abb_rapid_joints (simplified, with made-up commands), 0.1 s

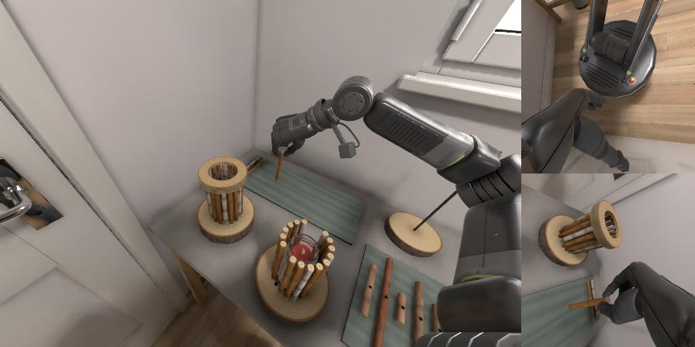R joints 109 71 -80 109 97 -63 -39, 521 -288 980, 42 -18 -89, 35 94 -2, 1, tips 16 35 124, 16 57 126, 7 44 64, -10 41 57, -21 41 52. L joints 12 62 -43 137 51 -85 -54, 220 262 639, 16 45 -88, 38 79 48, 96, tips 15 12 123, 21 -106 124, 4 -106 125, -13 -107 122, -28 -104 102. Torso joints 181. Base. Head -24 32. Camera 157 -37 1271, 68 -35 -65, -40 -91 7
T_ROB_R: MoveAbsJ [108.7,71.0,-80.1,109.5,97.4,-62.5,-39.1], v10, fine, tool0;
T_ROB_R: g_MoveTo 0.5;
T_ROB_R: Set_thumb [15.8,35.0,124.4];
T_ROB_R: Set_index [16.3,56.7,125.5];
T_ROB_R: Set_middle [6.8,44.3,63.5];
T_ROB_R: Set_ring [-9.6,41.2,57.1];
T_ROB_R: Set_little [-21.4,40.8,51.8];
T_ROB_L: MoveAbsJ [11.8,61.7,-42.6,137.5,50.6,-85.3,-54.3], v10, fine, tool0;
T_ROB_L: g_MoveTo 96.0;
T_ROB_L: Set_thumb [15.1,12.0,123.1];
T_ROB_L: Set_index [21.1,-105.7,124.2];
T_ROB_L: Set_middle [4.0,-106.2,125.3];
T_ROB_L: Set_ring [-12.5,-106.9,121.5];
T_ROB_L: Set_little [-28.1,-104.4,102.2];
Set_torso [180.7];
Set_base [0.0,0.0,0.0];
Set_head [-24.2,32.0];

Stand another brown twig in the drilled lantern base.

T_ROB_R: MoveAbsJ [109.2,73.5,-77.3,110.7,108.1,-68.6,-43.2], v300, fine, tool0;
T_ROB_R: g_MoveTo 0.0;
T_ROB_R: Set_thumb [16.8,46.5,121.1];
T_ROB_R: Set_index [17.9,45.2,121.7];
T_ROB_R: Set_middle [6.8,45.3,62.5];
T_ROB_R: Set_ring [-10.6,42.2,56.1];
T_ROB_R: Set_little [-21.1,41.0,51.4];
Set_base [-0.1,0.0,0.0];
